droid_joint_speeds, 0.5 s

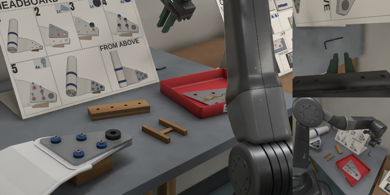R joints 11 34 60 15 58 60, 708 -145 139, 51 12 -85, 83 19 52, 15. Torso joints 319. Base. Camera -519 575 530, 81 -44 -40, -47 -88 1

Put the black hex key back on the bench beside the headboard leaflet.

done
